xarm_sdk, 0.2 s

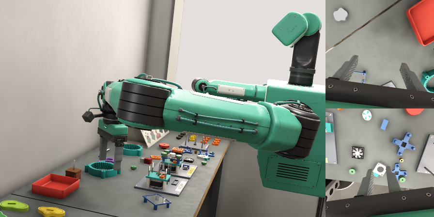R 433 -516 122, 0 1 -100, 31 -95 -1, 26. L 578 161 128, 0 0 -100, 74 -67 0, 90. Base. Camera 156 1282 493, 23 -96 -15, -96 -25 10
right.set_servo_cartesian([432.6, -515.7, 121.8, -179.3, 0.0, 17.9])
right.set_gripper_position(204)
left.set_servo_cartesian([578.1, 161.5, 128.4, 179.8, 0.1, 47.7])
left.set_gripper_position(695)
base.move(0.0, 0.0, 0.0)

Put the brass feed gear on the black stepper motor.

right.set_servo_cartesian([432.9, -563.1, 102.4, -179.7, -0.1, 15.4])
left.set_servo_cartesian([578.2, 161.5, 128.3, 179.8, 0.2, 47.7])
base.move(-0.1, -0.1, 0.0)
